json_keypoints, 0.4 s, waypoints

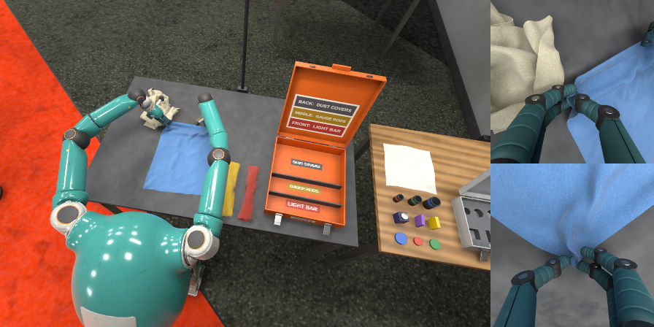R 712 -114 17, 7 -4 -100, 61 79 1, 12, tips 0 -12 142, 12 20 145, -12 14 145. L 685 113 43, 16 -31 -94, -41 -88 22, 0, tips 0 1 145, 12 -2 145, -12 -6 147. Base. Camera -39 -367 1124, 46 3 -89, 17 -99 5
{"right": {"points": [704.5, -109.5, 136.8, 702.8, -126.2, 16.9, 722.1, -101.3, 17.3], "thumb": [0.0, -11.9, 142.4], "index": [11.5, 20.0, 145.5], "middle": [-11.5, 13.5, 144.7]}, "left": {"points": [665.6, 149.9, 155.5, 680.6, 103.7, 45.3, 688.7, 121.4, 40.8], "thumb": [0.0, 1.3, 145.0], "index": [11.5, -1.6, 145.5], "middle": [-11.5, -5.8, 147.1]}, "base": [0.0, 0.0, 0.000]}

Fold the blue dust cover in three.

{"right": {"points": [705.6, -110.5, 134.2, 705.9, -125.1, 14.4, 720.7, -106.1, 14.6], "thumb": [0.0, -9.9, 143.1], "index": [11.5, 12.4, 145.0], "middle": [-11.5, 10.7, 144.8]}, "left": {"points": [665.5, 150.9, 155.7, 680.7, 104.5, 45.6, 689.0, 122.8, 41.0], "thumb": [0.0, -27.0, 125.1], "index": [11.5, 18.3, 133.7], "middle": [-11.5, 18.1, 133.9]}, "base": [0.0, 0.2, 0.000]}
